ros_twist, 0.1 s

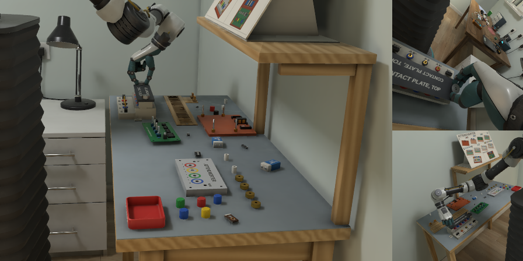R 376 -421 79, 0 0 -100, 0 100 0, 18, tips 16 30 124, 24 62 125, 6 63 125, -10 40 64, -21 40 58. Base. Camera -1394 -603 474, 95 -1 -31, 0 -100 4

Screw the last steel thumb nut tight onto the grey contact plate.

twist: {linear: {x: 0.005, y: 0.004, z: -0.009}, angular: {x: 0.04, y: 0.02, z: -0.96}}
gripper: {position: 0.002}
thumb: {thumb_x: 0.000, thumb_y: 0.012, thumb_z: 0.000}
index: {index_x: 0.001, index_y: -0.017, index_z: -0.002}
middle: {middle_x: -0.004, middle_y: -0.010, middle_z: -0.002}
ring: {ring_x: 0.000, ring_y: 0.000, ring_z: 0.000}
little: {little_x: 0.000, little_y: 0.000, little_z: 0.000}
cmd_vel: {linear: {x: 0.000, y: 0.000}, angular: {z: 0.00}}
